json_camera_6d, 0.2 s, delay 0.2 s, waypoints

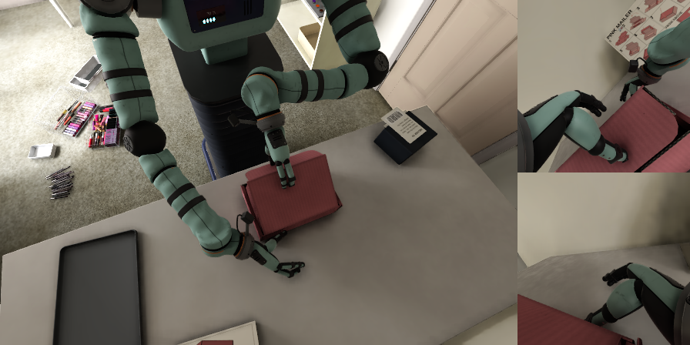R 84 198 608, 78 -14 61, 43 83 -36, 76, tips 13 -3 105, 18 85 106, 3 85 105. L 51 3 577, 12 66 74, -37 -67 65, 67, tips 12 3 104, 18 -76 105, 3 -77 105. Base. Camera 1473, 0 -40 -91
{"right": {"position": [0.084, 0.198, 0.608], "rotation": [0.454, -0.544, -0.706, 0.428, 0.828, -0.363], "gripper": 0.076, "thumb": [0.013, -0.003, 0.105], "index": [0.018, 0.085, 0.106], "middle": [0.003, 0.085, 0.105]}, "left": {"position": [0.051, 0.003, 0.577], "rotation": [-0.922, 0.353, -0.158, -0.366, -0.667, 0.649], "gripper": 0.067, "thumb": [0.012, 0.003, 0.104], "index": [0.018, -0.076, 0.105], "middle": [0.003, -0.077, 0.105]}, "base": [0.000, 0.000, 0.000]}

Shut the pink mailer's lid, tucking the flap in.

{"right": {"position": [0.084, 0.198, 0.609], "rotation": [0.454, -0.543, -0.706, 0.424, 0.829, -0.365], "gripper": 0.079, "thumb": [0.013, -0.010, 0.103], "index": [0.018, 0.085, 0.105], "middle": [0.003, 0.085, 0.105]}, "left": {"position": [0.061, 0.030, 0.588], "rotation": [-0.922, 0.353, -0.160, -0.365, -0.650, 0.667], "gripper": 0.049, "thumb": [0.012, -0.007, 0.105], "index": [0.018, -0.076, 0.105], "middle": [0.003, -0.077, 0.105]}, "base": [0.000, -0.001, 0.000]}
